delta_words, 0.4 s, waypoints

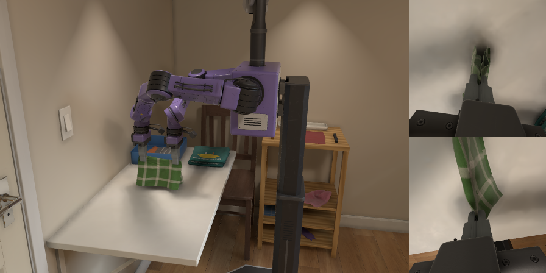R -129 606 1533, 0 100 0, 21 0 98, 4. L -276 605 1562, 0 100 0, 21 0 98, 5. Base. Camera 1526, 0 31 95, 100 0 0

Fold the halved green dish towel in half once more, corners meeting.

R right 25 up 20 away 17 tipnear 1 ccw 14 open 1 L right 23 up 21 near 21 tipnear 2 ccw 14 close 2 B500500500
